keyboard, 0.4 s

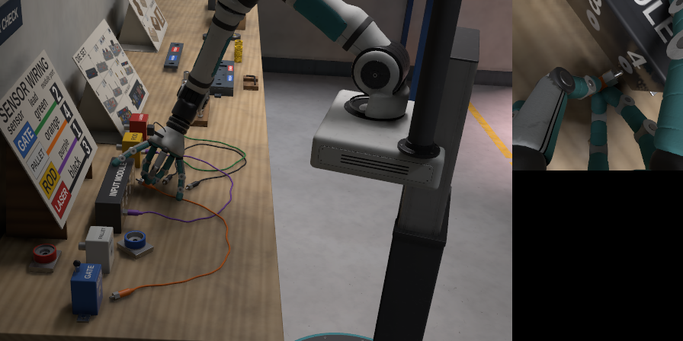R -223 866 1586, -41 80 -45, -13 43 89, 7, tips 0 -7 143, 95 -34 142, 6 12 146, -6 12 146, -89 -31 145. Base. Camera 902, 3 46 89, 100 -7 0

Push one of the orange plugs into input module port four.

> a8 f1 s3
